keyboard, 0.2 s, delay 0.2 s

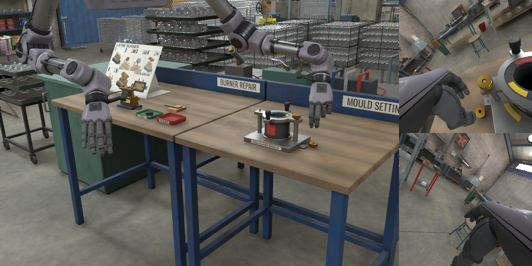R -276 410 1050, 5 95 -29, 21 -30 -93, 96, tips 15 -12 123, 26 105 124, 5 106 125, -16 106 122, -40 102 103. L 389 456 1360, 0 100 1, 26 -1 96, 37, tips 15 -21 124, 23 -73 125, 5 -73 125, -11 -40 66, -27 -38 59. Base. Camera 552, -1 33 94, 100 4 0

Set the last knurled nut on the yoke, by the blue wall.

L> f3
